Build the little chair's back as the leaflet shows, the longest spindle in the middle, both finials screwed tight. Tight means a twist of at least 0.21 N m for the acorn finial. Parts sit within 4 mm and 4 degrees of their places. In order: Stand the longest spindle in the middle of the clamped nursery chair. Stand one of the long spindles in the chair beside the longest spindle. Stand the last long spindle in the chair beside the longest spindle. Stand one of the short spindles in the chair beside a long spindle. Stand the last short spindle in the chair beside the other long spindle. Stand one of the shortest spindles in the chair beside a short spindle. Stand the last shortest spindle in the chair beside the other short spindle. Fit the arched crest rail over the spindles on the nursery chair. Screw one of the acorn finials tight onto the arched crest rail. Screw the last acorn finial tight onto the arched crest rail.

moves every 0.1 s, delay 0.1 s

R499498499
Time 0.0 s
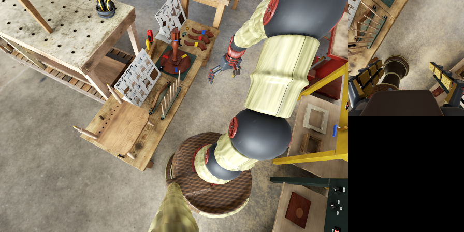C569 R570693384500600500597500524132e556547314

B500500503
B500500511
B500500521
B500500532
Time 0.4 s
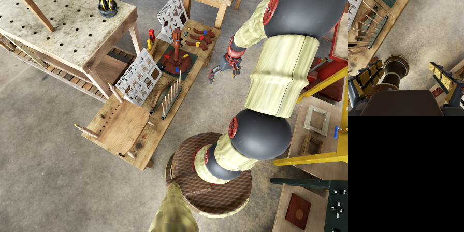C569 R570693384500600500597500524132e555547314

B500500543
B500500552
B500500560
B500500567
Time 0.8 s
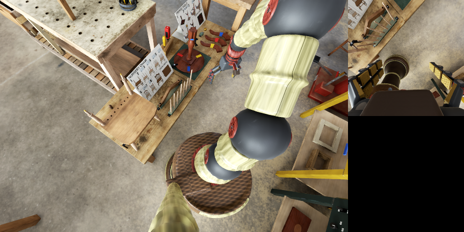C569 R570693384500600500597500524132e557547314

B500500573
B500500577
B500500580
B500500581
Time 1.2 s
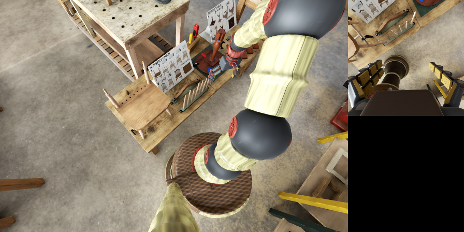C569 R570693384500600500597500524132e557547314

B500500580
B500500578
B500500575
B500500571
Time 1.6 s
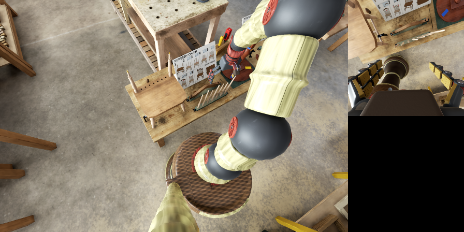C569 R570693384500600500597500524132e557547314

B500500565
B500500557
B500500547
B500500538
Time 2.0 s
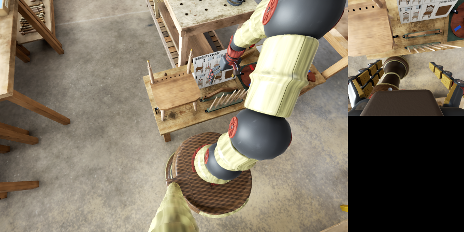C569 R570693384500600500597500524132e557547314

B500500528
B500500517
hold
hold
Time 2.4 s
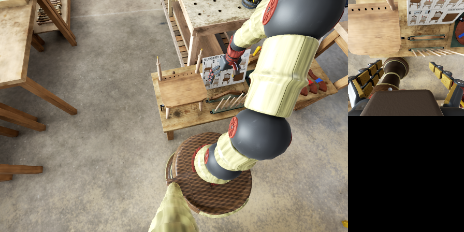C569 R570693384500600500597500524132e556547314

R501499499500500500460 B500500500
R506500500500500500460
R513501501500500500460
R525504503
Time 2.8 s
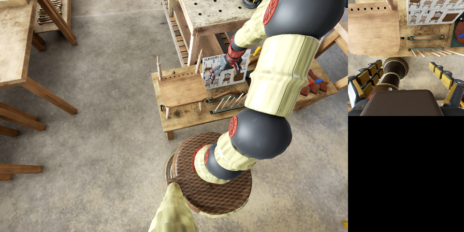C569 R572693385500600500597500524132e556547315

R537507504
R546510505
R551510506501500499460
R552510506501500499460
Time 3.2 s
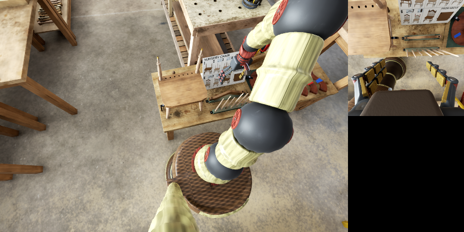C569 R589697387499600500597501524115e564551319

R552510506500500499460
R551511505500500499460
R551511506500500499460
R552510506501500499460
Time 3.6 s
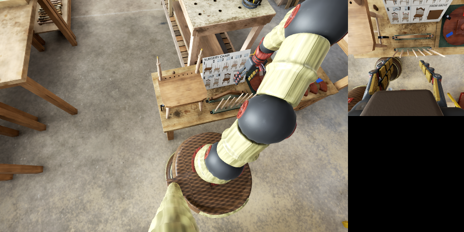C569 R611703390499600500597501524078e575559324

R552510506501500499460
R551510506500500499460
R551510507
R551511506
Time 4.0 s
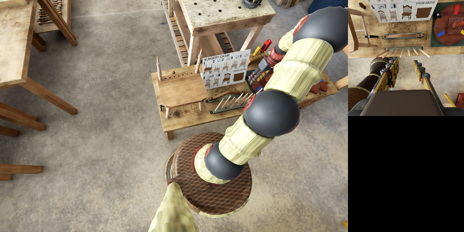C569 R633708394499600499597501524042e588568328

R550513506
R545515505
R538516504
R525514502
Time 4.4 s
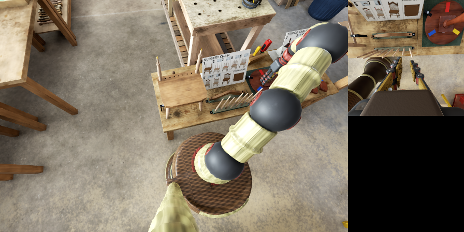C569 R653714397499600499597501524024e600581331

R512510501
R502505500
hold
hold
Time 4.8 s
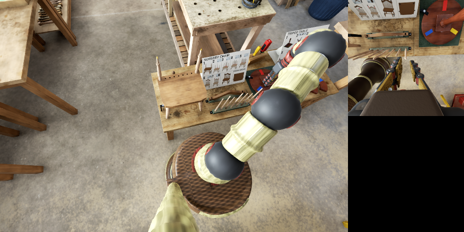C569 R658719398499600499597501524024e604587333

hold
hold
hold
R499497498
R499496498
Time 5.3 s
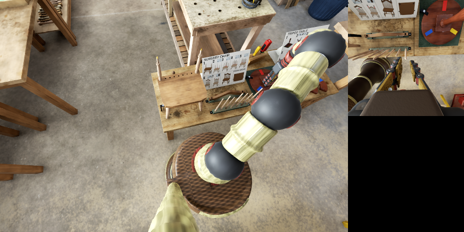C569 R658719398500600500597500524024e604587333

R499496498
hold
hold
R499505499
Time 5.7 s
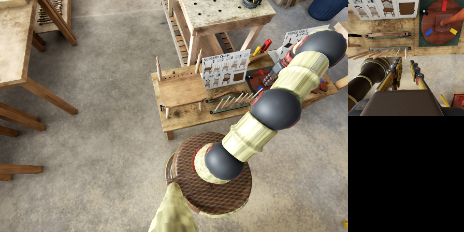C569 R658718398500600500597500524024e604587333

R498512499501499500500
R498524499
R498531500
R498535499
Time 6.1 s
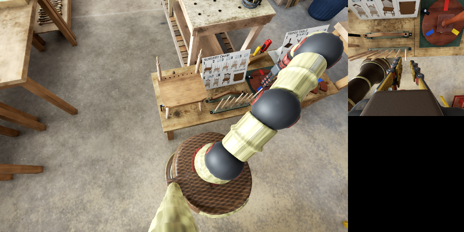C569 R658724398500600500597500525024e605590334

R499532500
R499524499
R499515498
R500505499
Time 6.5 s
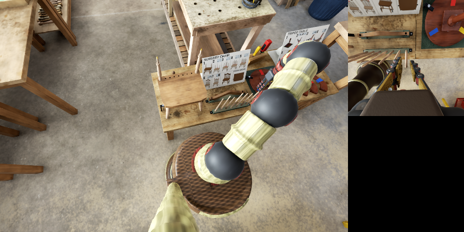C569 R658739398499600500597501525024e607600336

R499501498
R499498499
R499498499500500500483
hold
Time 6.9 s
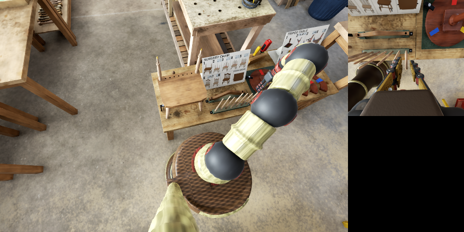C569 R658741398500600500597500525024e608602337

hold
hold
hold
hold
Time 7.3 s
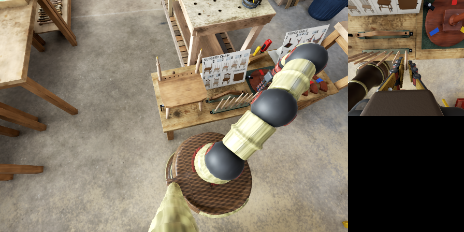C569 R658741398500600500597500525009e608602337

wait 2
R499491499
R499482499
R499468500
R498457501
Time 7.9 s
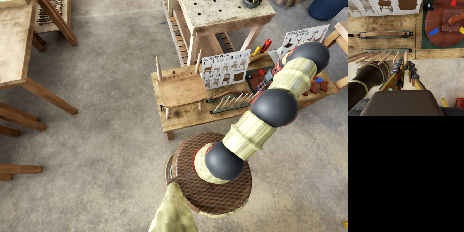C569 R658738398500600500597500525007e607599336

R496448507
R493446512
R486446515500500500500
R479449515
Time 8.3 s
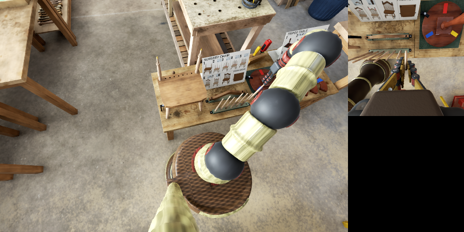C569 R656718401500600501597500525007e603587334

R471453514
R465456512
R458461510
R455466509
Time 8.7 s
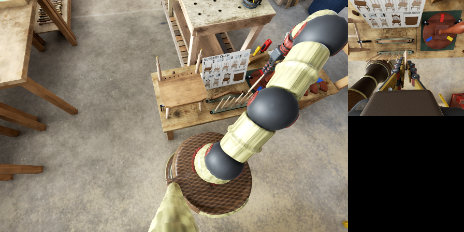C569 R645698407500600501597500525007e593574332

R452472507
R449475506
R447479505
R446482504
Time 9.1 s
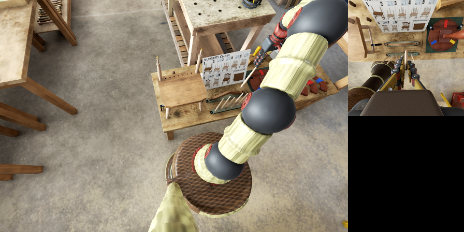C569 R625686411500600501597499525007e581564330

R445486503
R444487502
R444487502
R445487502
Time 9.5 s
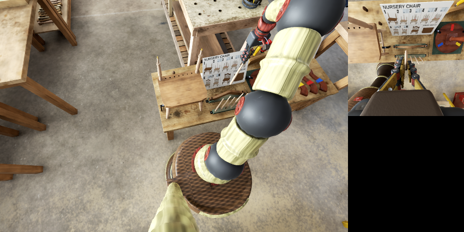C569 R602680412500600501597499525007e569556327

R445488502
R444488502
R444488502
R445487502
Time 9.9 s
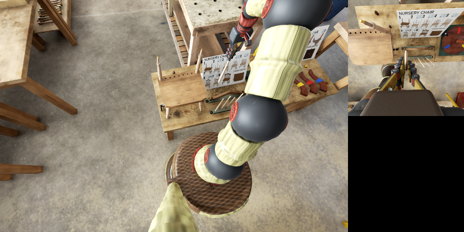C569 R578676413500600501597499525007e558552325

R445488502
R444488503
R444489503
R445489504
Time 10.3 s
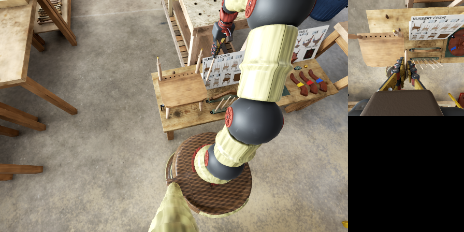C569 R555671415500600501597499525007e548549323

R445489506
R445490508
R446492510
R448494513
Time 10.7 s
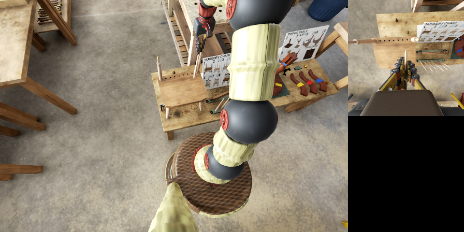C569 R531667417500600501597499525007e539549324

R453497518
R461500522
R476502520
R490503514
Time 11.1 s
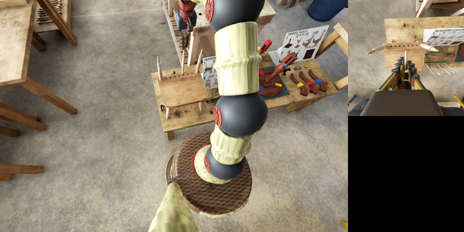C569 R511666425500600500597499525007e530554330

R499501506
hold
hold
R501498499
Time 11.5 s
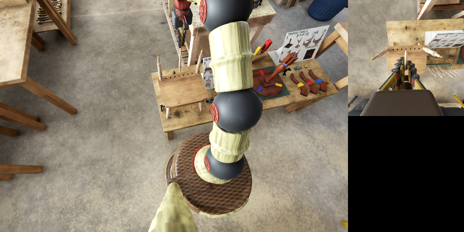C569 R508667428500600500597500525007e529557332

hold
hold
hold
R503498499
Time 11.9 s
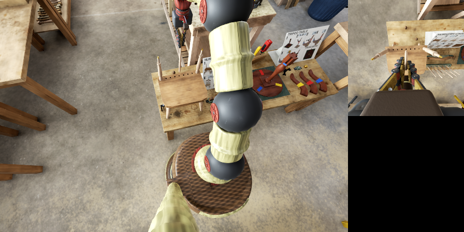C569 R508668428500600500597500525007e529557333

hold
hold
hold
hold
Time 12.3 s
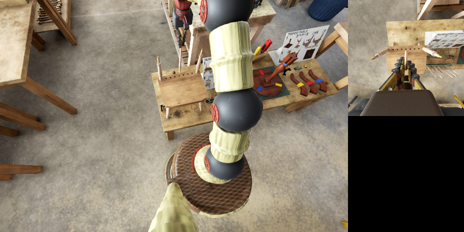C569 R508667428500600501597500525007e529557333

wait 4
R500504500
R500510501
R500518501
R500521502
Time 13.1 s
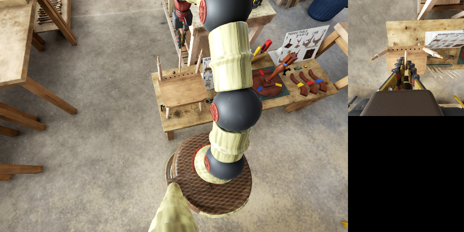C569 R508670429500600500597500525007e529558334

R500521500
R501517499
R501513498
R501511498
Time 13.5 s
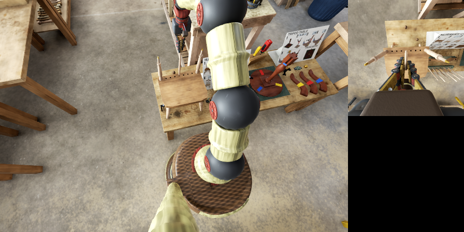C569 R508679429500600500597500525007e528562337

R501509499
R501508499
R501504499
R501500499
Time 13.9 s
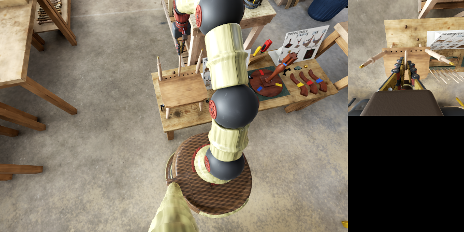C569 R508684429500600500597500525008e528564338

hold
hold
R501500499500500500508
hold
hold
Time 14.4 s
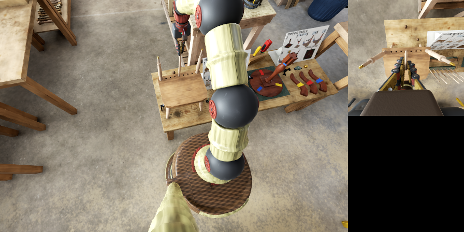C569 R508684430500600501597500525007e527564339

hold
hold
hold
hold
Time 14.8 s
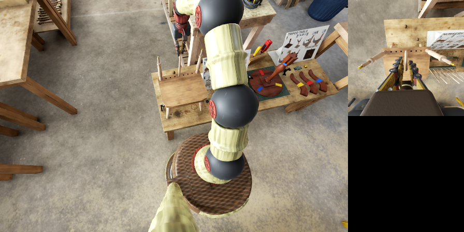C569 R508685429500600500597500525015e528564339

hold
hold
hold
hold
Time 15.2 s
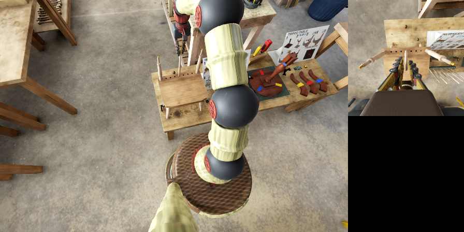C569 R508685429500600500597500525016e528564339

hold
R501497499
hold
hold
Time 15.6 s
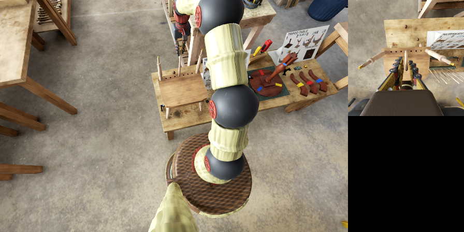C569 R508684429500600500597500525015e528564338

hold
hold
hold
R501492498
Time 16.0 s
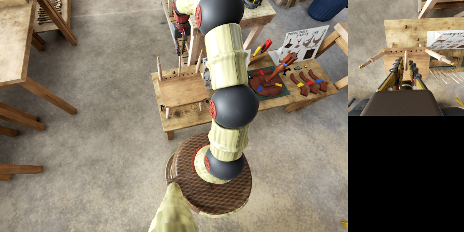C569 R508684429500600500597500525016e528564339

R501483498
R501471498
R502466496
R504472490
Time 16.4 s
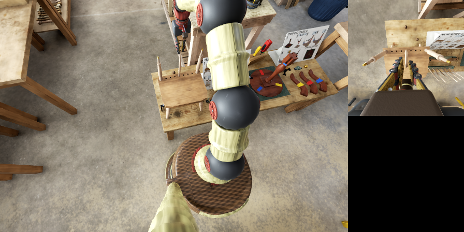C569 R508678429500600501597500525016e528561336

R507486482
R516500474
R526509469500500500508
R537516469
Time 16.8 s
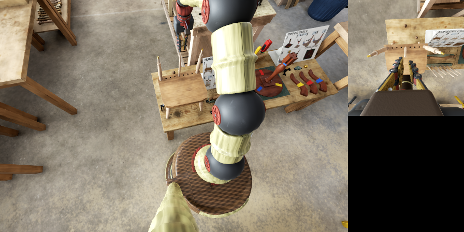C569 R513672421500600501597500525016e532553328

R543520472
R546524476
R546525479
R546526481499500499500
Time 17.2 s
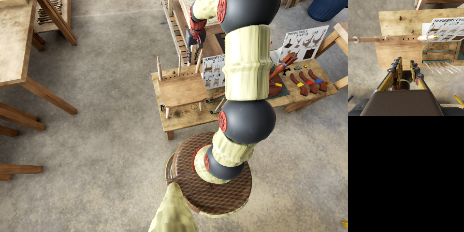C569 R528681411499600501597500525024e537551325

R546526481
R546525481
R546525481
R546525481
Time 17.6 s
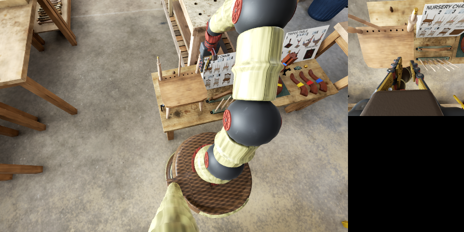C569 R548693404500600500597500525024e546553325

R545526481
R545525482
R545525481
R545526481
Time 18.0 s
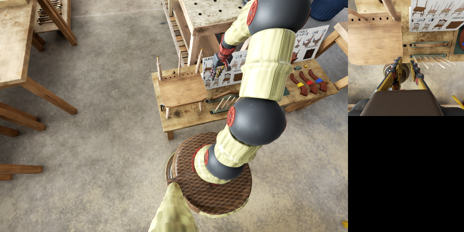C569 R567704397499600500597500525024e556557327

R545526481
R545526481
R543527481
R539528484
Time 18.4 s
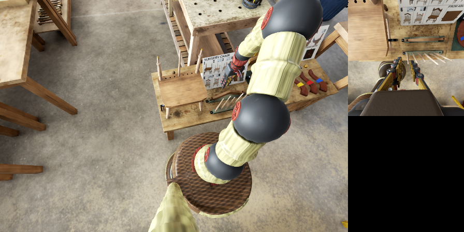C569 R587716389499600500597501525024e567563329

R532527487
R521522491
R510514495
R503506498
